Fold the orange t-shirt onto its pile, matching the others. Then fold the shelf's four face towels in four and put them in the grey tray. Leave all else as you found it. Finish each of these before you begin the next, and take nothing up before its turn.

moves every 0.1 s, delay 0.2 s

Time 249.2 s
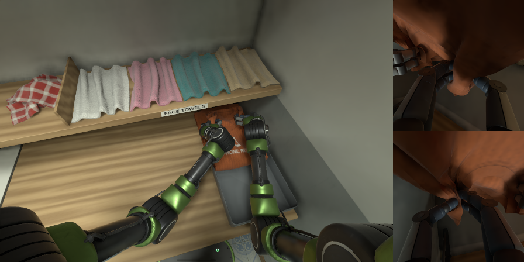C554 R557677400466560572407492463000t500491641i512507647m488508647e560655267 L525677391525553581405528511004t500515644i512494646m488494646e475648275 E500554

R493509522 L493509522497499499500
R493509522498499499500 L493509522
R493509522497499499500 L492509522497500499500
R493508522496499499500 L492509522497500500500
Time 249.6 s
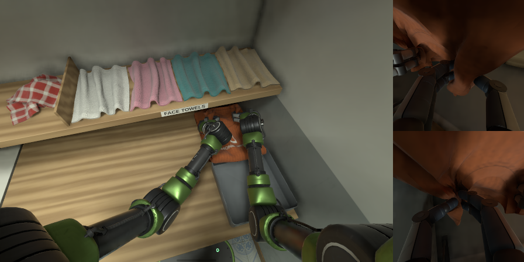C554 R555680407467562571407492463000t500491641i512507647m488508647e559652275 L523680398525556579405529509004t500515644i512494646m488494646e476645281 E500554

R493508522495500499500 L493508522496500499500
R493508523495500499500 L493508522495499499500
R493508522495500499500 L493507522495499499500
R494506520495499499500 L493506520495499499500
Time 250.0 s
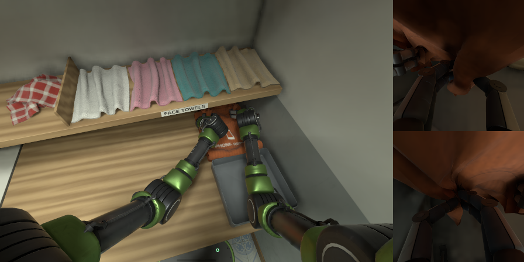C554 R553684414467566567407491463000t500491641i512507647m488508647e559649283 L521683405525559577405530508004t500515644i512494646m488494646e477641287 E500554

R494505517496499499500 L494506517496500500500
R495504514497500499500 L495504513496500500500
R496503510498500499500 L496503510
R498501506 L497502506
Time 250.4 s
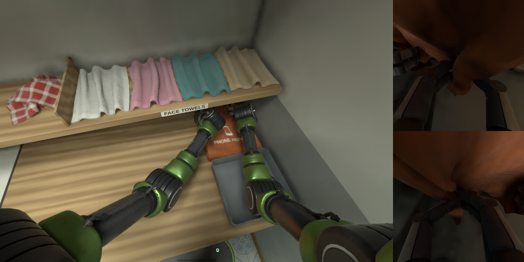C554 R551686420467570564408490463000t500491641i512507647m488508647e558645291 L519686411525563574405531506004t500515644i512494646m488494646e479637294 E500554

hold
hold
R499500500
hold
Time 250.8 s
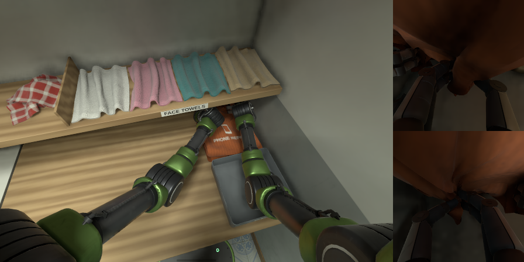C554 R551686422468571563407490463000t500491641i512507647m488508647e557643294 L518686413526564573405531506004t500515644i512494646m488494646e479635296 E500554

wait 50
R499500501499500500500 L499500500499499500500
R499501502 L499501501
R498502504498500499500 L498502502498499499500
R498503505497500499500 L498503502497499499500
R497503506496500499500 L498503503496499499500
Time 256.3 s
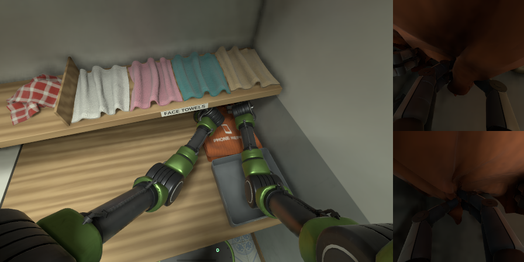C554 R551687422468571562407490464000t500491641i512507647m488508647e557643295 L518687413525564572405532505004t500515644i512494646m488494646e479635297 E500554

R497504506496500499500 L497503503496499500500
R497504506496500498500 L497504503496500500500
R497505505 L497504502496500500500
R497505505497500498500 L498504502496499499500
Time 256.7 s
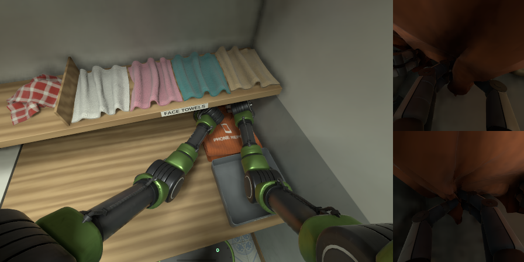C554 R550688424469574559407489464000t500491641i512506647m488508647e557640299 L518688414525567570406533503004t500515644i512494646m488494646e480632299 E500554

R497505505497500499500 L498504502
R497505504 L498504502498499500500
R499500500500500500500 L499500500500500500500
R500501498
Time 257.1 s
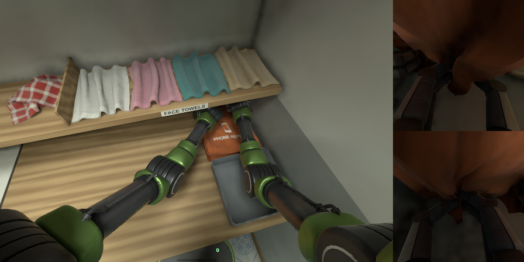C554 R550688426470576557407490465000t500491641i512506647m488508647e556638302 L518688415526569567406534501004t500515644i512494646m488494646e480631301 E500554

hold
hold
hold
hold
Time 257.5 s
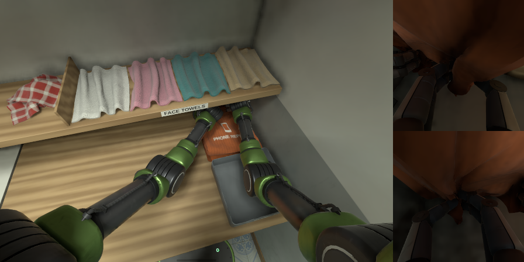C554 R550688426470577557407490465000t500491641i512506647m488508647e556638302 L517688415526569567406534501004t500515644i512494646m488494646e480631301 E500554

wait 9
R499499499
hold
hold
hold
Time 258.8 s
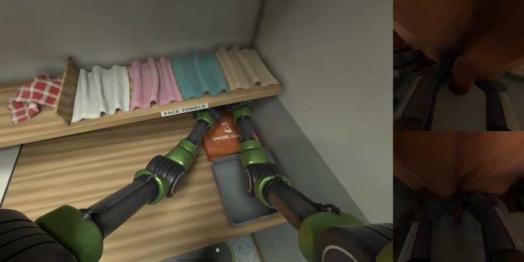C554 R550688426470576557407490465000t500491641i512506647m488508647e556638301 L518688415526569567406534501004t500515644i512494646m488494646e480631301 E500554

hold
R499499499
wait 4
R499502499t500519490i500478487m500478488 L499501498t500475487i500520489m500518490
R500504499t500502499i500497495m500496495 L498501498500500501500t500495497i500498498m500497498
Rt500483504i500518499m500516499 L496501498t500518502i500474501m500474501
R500503500500501499500t500478505i500524500m500521500 L496500498501499502500t500526502i500468501m500468501
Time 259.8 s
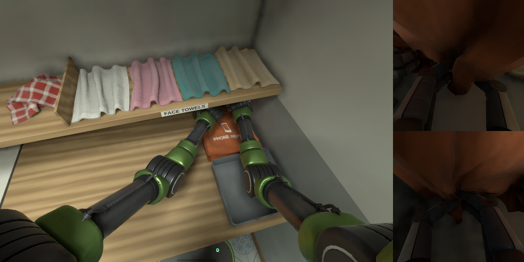C554 R550688425470576557407490465000t500491641i512506647m488509647e556638301 L517688415526569567406534501005t500515644i512493646m488494646e480631301 E500554

R500501500t500476504i500526501m500524501 L495499498501499502500t500529502i500467500m500467500
R500499500501501499500t500482502i500521500m500513501 L496498497501499502500t500515500i500482499m500483499
R501498499501501499500t500495500i500514499m500505500 L495497497501499502500t500504500i500494500m500494500
R501498499501501499500t500502500i500505500 L495498497i500501500m500501500
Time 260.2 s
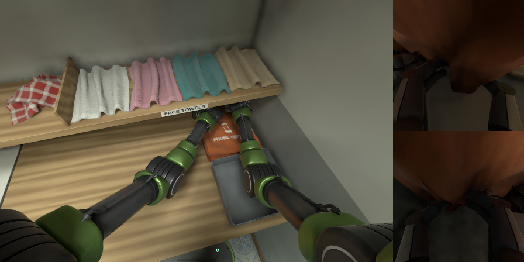C554 R550689425471577557407490465043t500469646i512529646m488529647e556638301 L516688414524570568405532500061t500540646i512462647m488462647e480632300 E500554

Rt500508499i500494500m500495499 L495498498501499502500
R500498500501501499500t500518495i500483498m500486497 L495498498
R501499500t500501500i500496501m500499500 L495498498501499502500
R501499500501501499500t500503500i500498500m500497500 L494498498
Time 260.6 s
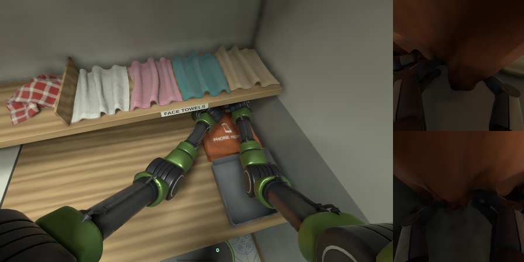C554 R550689425472576558406491466045t500470645i512534646m488529646e556638300 L515688413522570568405530500064t500541646i512460647m488460646e479632299 E500554

Rt500509498i500494499m500493499 L494498497501499502500
R501498499500501499500t500514497i500490498m500489498 L494498497
R500498499500501499500t500508498i500494499m500494499 L495499497501499502500
R501498499t500502500m500498500 L495499498
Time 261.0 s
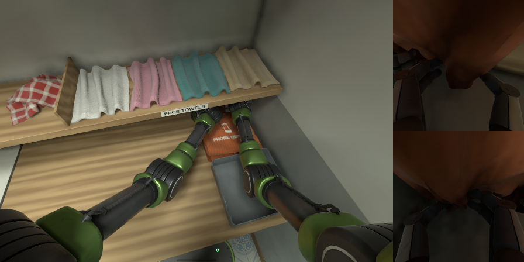C554 R551689426473576559406492467027t500479643i512526645m488521645e556638300 L513688413520569569404528499064t500541646i512460647m488460646e479633298 E500554

R501499500501501499500t500498502i500500501m500500501 L495499498501499501500
Rt500497502i500501501m500501501 L495498498501499501500
R501499499501501499500 L495498498500499501500
Rm500501501 L496498498500499501500
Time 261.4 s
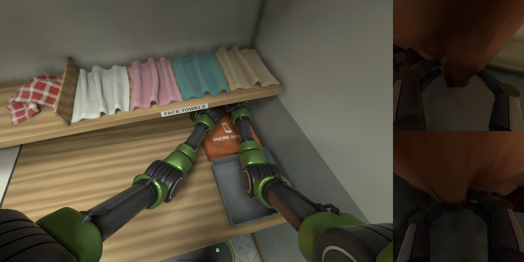C554 R551689426474576559406493468020t500483643i512523645m488517645e556638301 L512688413518569570404527498064t500541646i512460647m488460646e479634297 E500554

R500499499t500499501 L497499499500499501500
R500499499500500499500t500499501i500500501
Rt500499501 L499499499
hold
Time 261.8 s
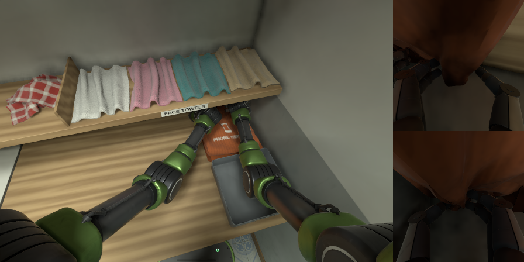C554 R552689426475576560405494469023t500481645i512523646m488519646e556638300 L511688412517569570403526497064t500541646i512460647m488460646e479634297 E500554

R499499499
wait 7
R500498499 L499498498501500500500t500501500i500499500m500499500
R501498499501500500500t500497500i500502500m500503500 L498497498
R502497499502500501500t500491501i500505500m500509501 L496496497502500500500
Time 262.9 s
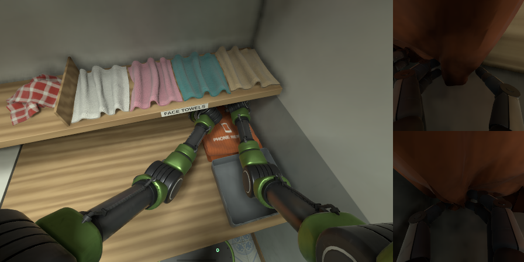C554 R552689426476576560405495468024t500480645i512524647m488519646e555638301 L511687412516569570403525497064t500541646i512460647m488460646e479634297 E500554

R502496499503500501500t500487500i500508500m500513500 L495496497503500501500
R503495498503500501500t500489500i500507500m500511500 L494495496504500501500
R502494498504500501500 L494494496505500501500
R502494497505500501500 L495493495505500501500
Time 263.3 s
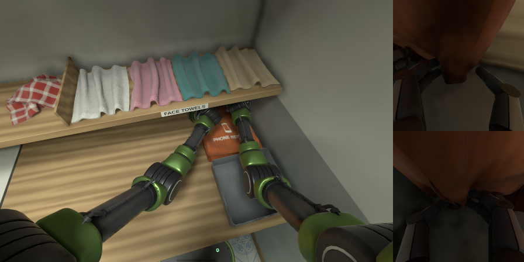C554 R552688426475575561405495468037t500473646i512528647m488526647e556639300 L510687412516568571403525498065t500542646i512459647m488459646e478635296 E500554

R501493497505500501500 L496493496505500501500
R501493497505501501500 L496493496505500501500
R501493497505501501500 L497493496505500501500
R501492497506501501500 L497494496505500501500
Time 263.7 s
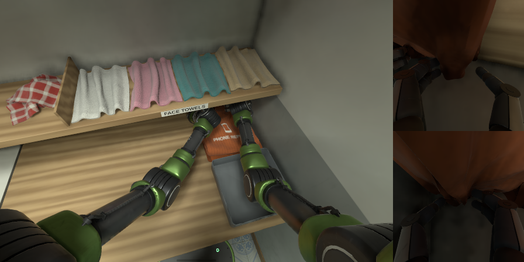C554 R553686426474572565405495468049t500467645i512532647m488532647e557641297 L508685411515564575403524499066t500542646i512459647m488459646e476638292 E500554

R501492497506500501500 L498494495505500501500
R501492496506500501500 L498494496505500501500
R501493496505501501500 L499494496505500501500
R501493496505501501500 L499496496504500501500
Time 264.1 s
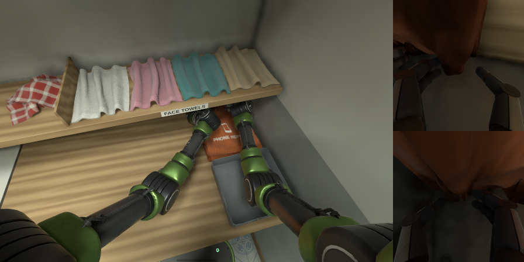C554 R554684425474567569405496469049t500467645i512532647m488532647e557643294 L508683410514560578403523500066t500542646i512459647m488459646e475640290 E500554

R500494497504501500500 L499496496504500501500
R500495497504500500500 L500496497
R500495497 L500497497502500501500
hold
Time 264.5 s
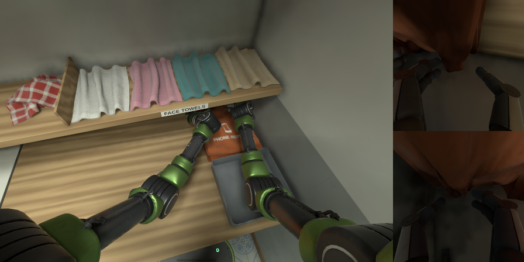C554 R554682424474564573405496469049t500467645i512532647m488532647e557644292 L507681409514557581402521501066t500542646i512459647m488459646e475642288 E500554

L499499498501500500500
hold
hold
hold
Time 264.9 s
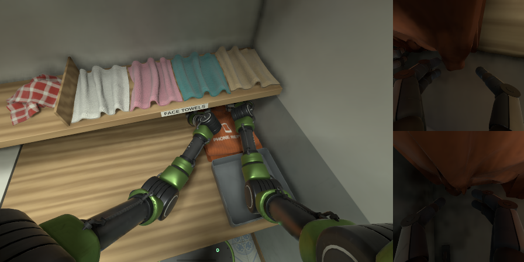C554 R554681424474562574405497469049t500467645i512532647m488532647e557645291 L508681409513556582402521502066t500542646i512459647m488459646e475642287 E500554

R500497496501500501500
R501495491
R502492485502500501500
R503490479503500501500
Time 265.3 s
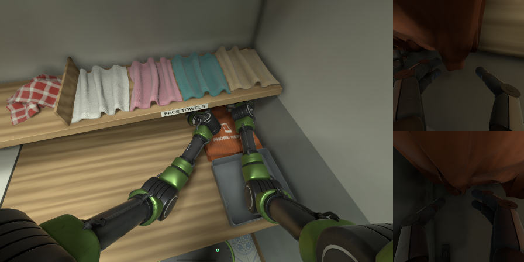C554 R554681423473562574405497469049t500467645i512532647m488532647e557646290 L508681409514556582402521502066t500542646i512459647m488459646e475642287 E500554

R505486473
R506484468503500501500
R507483464501500500500
R507483463499500499500
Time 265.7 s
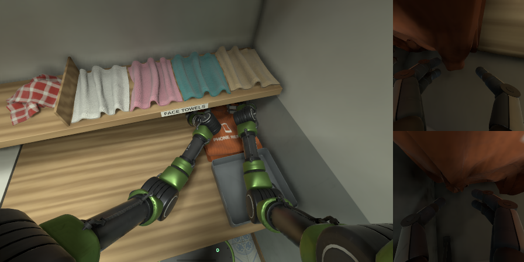C554 R555678417473560576405497469049t500467645i512532647m488532647e558648284 L508681409514556582402521502066t500542646i512459647m488459646e475642287 E500554

R507483463497500499500
R507483463496500499500
R508483463496500499500
R508484463495500499500
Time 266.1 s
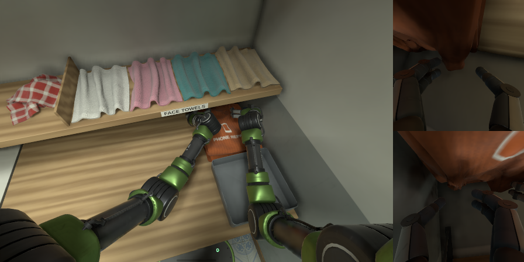C554 R558672405474561575405497469049t500467645i512532647m488532647e559653272 L507681409514556582402521502066t500542646i512459647m488459646e475642287 E500554

R508484462494500498500
R507483463493500498500
R506483463491500497500
R506483463489500497500
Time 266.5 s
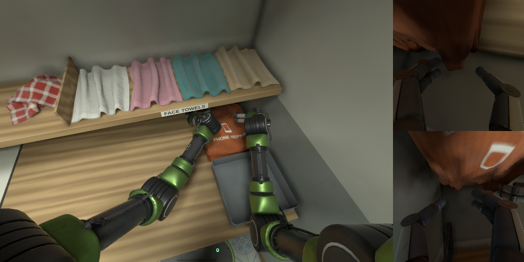C554 R561667393475566571405496470049t500467645i512532647m488532647e560655265 L508681409514556582402521502066t500542646i512459647m488459646e475642287 E500554

R505482463488499497500
R505482464487499497500
R504484467488500497500
R504486471490500497500
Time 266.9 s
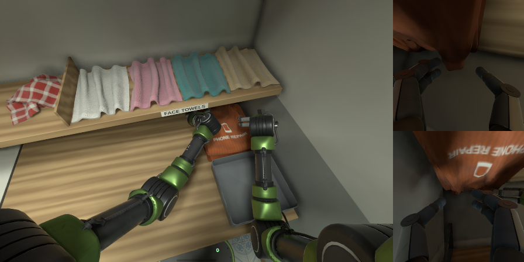C554 R564662381477575562405496470049t500467645i512532647m488532647e560656262 L507681409514556582402521502066t500542646i512459647m488459646e475642288 E500554

R503489477492500498500
R502491483494500498500
R501494489496500499500
hold
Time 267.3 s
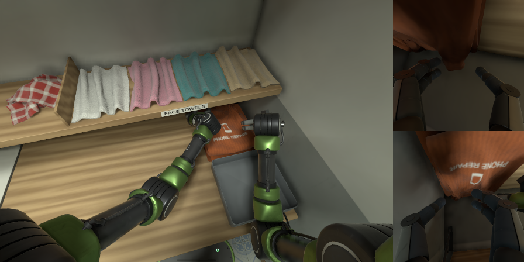C554 R565658373479581555405496470049t500467645i512532647m488532647e560656262 L507681409514556582402521502066t500542646i512459647m488459646e475642288 E500554

hold
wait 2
L500499500
L500499502500499501500
L499498503
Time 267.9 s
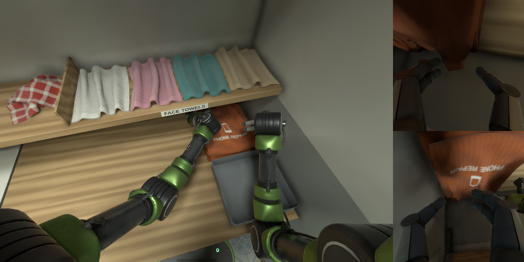C554 R565658372480582553405496470049t500467645i512532647m488532647e560655263 L507681409514556582402521502066t500542646i512459647m488459646e475642288 E500554

L499498505500498501500
L499498506501498501500
L499498507501497502500
L498499506501497503500
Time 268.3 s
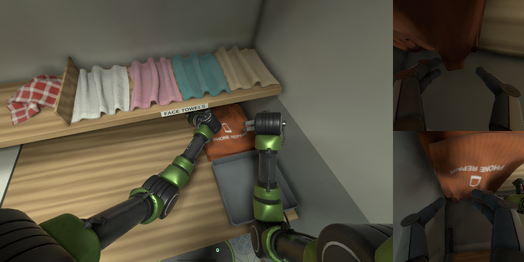C554 R565658372480582553405496470049t500467645i512532647m488532647e560655263 L507681411512556582402520500066t500542646i512459647m488459646e476641290 E500554

L498499506500497502500
L498500506498497502500
L498502505496497501500
L497503505495498501500
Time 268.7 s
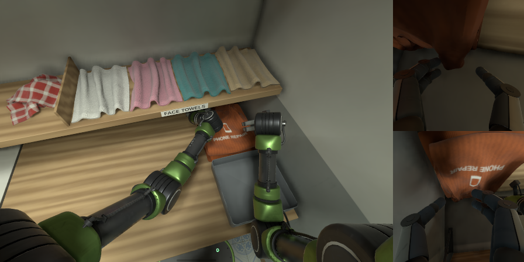C554 R565658372480582553405496470049t500467645i512532647m488532647e560655263 L507681413508556583402518498066t500542646i512459647m488459646e477639292 E500554

L497505503494498500500
L497506502495498500500
L497505502495498500500
L497506501495498500500
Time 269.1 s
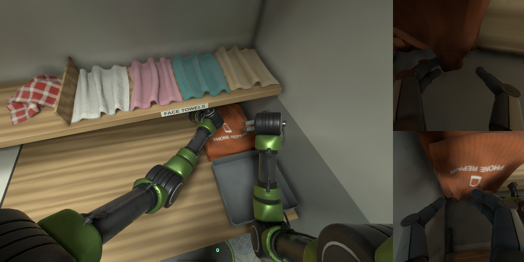C554 R565658372480582553405496470049t500467645i512532647m488532647e560655263 L506682415505560580402517494066t500542646i512459647m488459646e479635296 E500554

L497505501495498500500
L497506500495498500500
L496506499495499500500
L496506499496499500500
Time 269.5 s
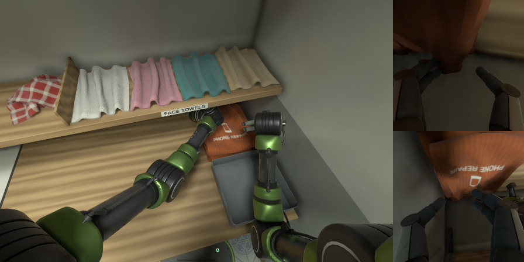C554 R565658372480582553405496470049t500467645i512532647m488532647e560655263 L506685415503564576402516491066t500542646i512459647m488459646e480632299 E500554

L496506499496499500500
L496506499496499500500
L496506499495499500500
L496506499496499500500
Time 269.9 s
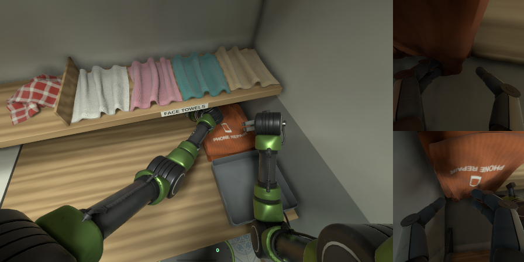C554 R565658372480582553405496470049t500467645i512532647m488532647e560655263 L505687415502568573402516489066t500542646i512459647m488459646e481630301 E500554

L496506499496499500500
L496506498496499500500
L496505498496499500500
L497505498i500501500
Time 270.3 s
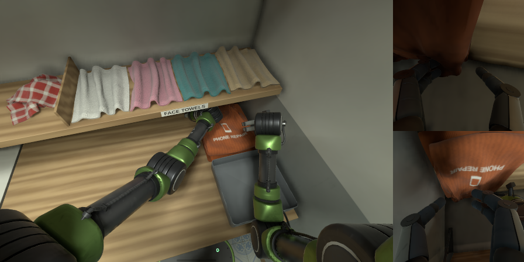C554 R565658372480582553405496470049t500467645i512532647m488532647e560656263 L504689415502571570402515487066t500542646i512458646m488459646e481628303 E500554

hold
L500499499500500500500i500503500
hold
Li500504501
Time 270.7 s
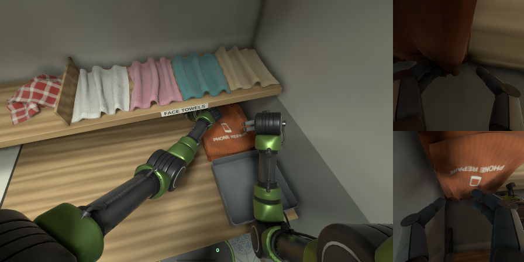C554 R565658372480582553405496470049t500467645i512532647m488532647e560656263 L503690415502573568402516486067t500542646i512457646m488459646e481627304 E500554

hold
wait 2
L499498498501501502500i500503500
L498496497503501502500
L498493496506501502500
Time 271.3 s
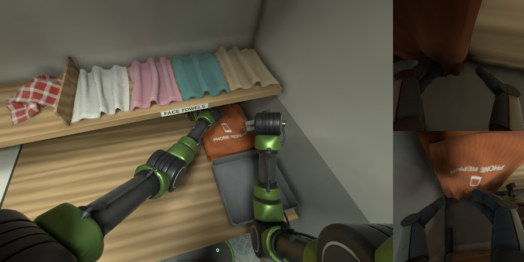C554 R565658372480582553405496470049t500467645i512532647m488532647e560656263 L504689415502573569402516486066t500542646i512459647m488459646e481628304 E500554

L497490495508502502500
L496486493510503501500
L495482490512503501500
L494479483513503501500i500501500
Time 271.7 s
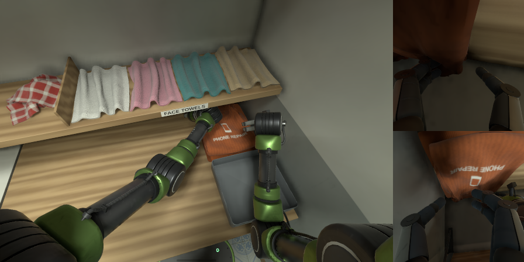C554 R565658372480582553405496470049t500467645i512532647m488532647e560655263 L503687414502569573402515489065t500542646i512460647m488459646e479633299 E500554

L494477476513503501500i500499500
L493476470512504501500i500498500
L493477465510504500500
L493479463506503499500
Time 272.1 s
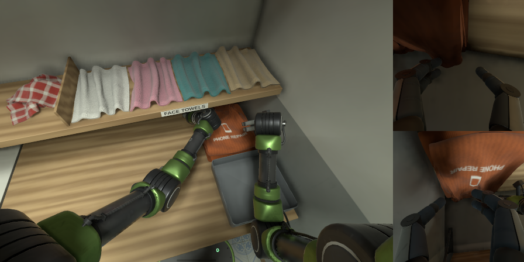C554 R565658372480582553405496470049t500467645i512532647m488532647e560655263 L502681409504559581401515494065t500542646i512461647m488459646e475642288 E500554

L493482463501502498500
L492484463497501498500
L492485463496501498500
L492486462495501497500
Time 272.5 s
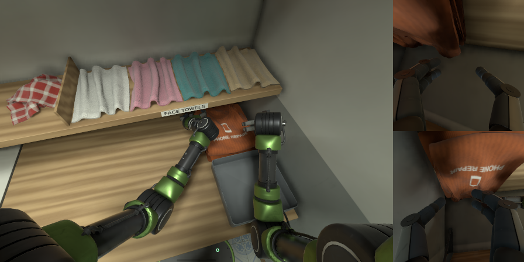C554 R565658372480582553405496470049t500467645i512532647m488532647e560655263 L500674398507554584401516498065t500542646i512459647m488459646e469649276 E500554

L492487462495502497500
L492488462495502497500
L492488462495502497500
L491488462494501497500
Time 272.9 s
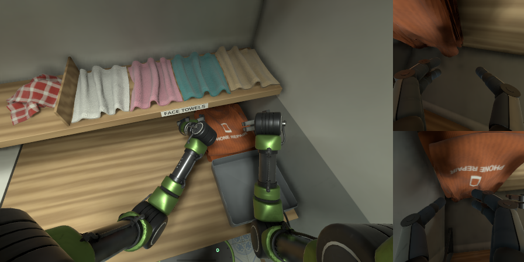C554 R565658372480582553405496470049t500467645i512532647m488532647e560655263 L498670386510558581402519499065t500542646i512459647m488459646e465653268 E500554

L490487463493501498500
L489487463492500498500
L489486464491500498500
L489486464490500497500
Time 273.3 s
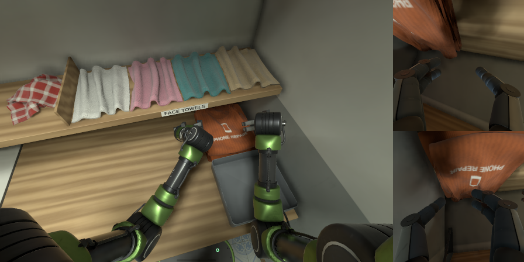C554 R565658372480582553405496470049t500467645i512532647m488532647e560655263 L495666374513563577402522499065t500542646i512459647m488459646e461655262 E500554

L488486464490500497500
L487486464490500497500
L487487464490500497500
L488488468491500498500
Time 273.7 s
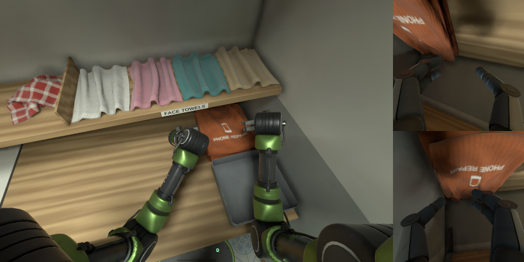C554 R565658372480582553405496470049t500467645i512532647m488532647e560655263 L492662363515570570403524497065t500542646i512459647m488459646e459656258 E500554

L490490472492500498500
L492492478494500499500
L493494483496500499500
hold
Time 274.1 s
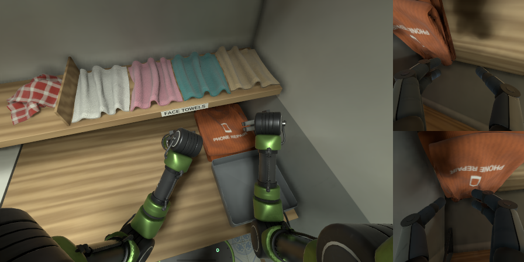C554 R565658372480582553405496470049t500467645i512532647m488532647e560655263 L489659353517576563404527494065t500542646i512459647m488459646e457656255 E500554

L497498494
L499498497499500500500
hold
hold
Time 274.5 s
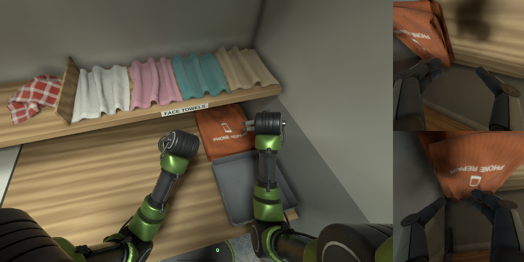C554 R565658372480582553405496470049t500467645i512532647m488532647e560655263 L487658350518577561404527493065t500542646i512459647m488459646e457656255 E500554

hold
B499500501
B494503510
B485509527
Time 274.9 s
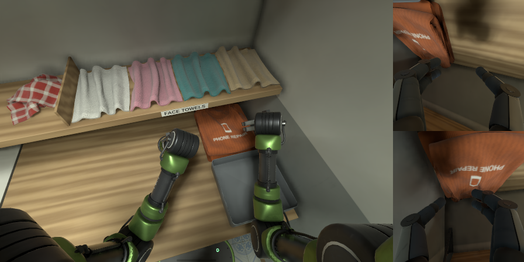C554 R565658372480582553405496470049t500467645i512532647m488532647e560655263 L487658349518578560404527493065t500542646i512459647m488459646e457656255 E500554

B476514544
B468517556
B465519561
B467518559
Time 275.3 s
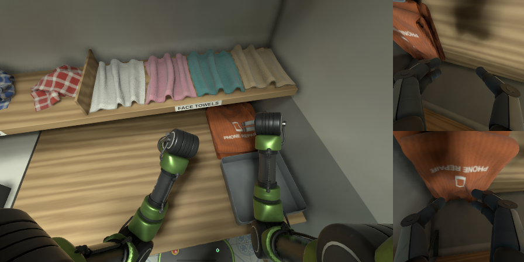C555 R555660370478582552405495469049t500467645i512532647m488532646e553657261 L478660347516578560404527492065t500542646i512459647m488459646e450658253 E500554

B473515549
B482510533
L504501503 B493504514
hold
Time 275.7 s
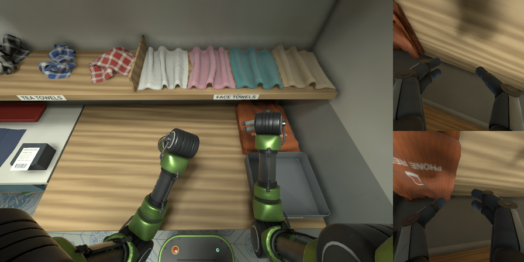C554 R559657372480582553405496470049t500467645i512532647m488532646e555655264 L481657349518578560404527493065t500542646i512459647m488459646e452656255 E500554

hold
hold
hold
hold
